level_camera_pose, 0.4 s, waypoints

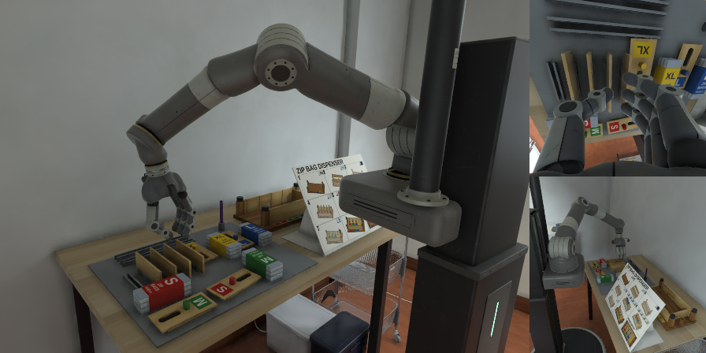R -250 373 877, 15 98 14, 71 -20 67, 14, tips 0 -20 176, 30 17 179, 0 17 178, -30 17 178. Base. Camera 493, 0 24 97, 100 -2 0
R438593469515598514571480567014t500500500i500500500m500500500r500500500 B500500500

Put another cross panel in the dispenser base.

R424598451514598513571480567013r500499500
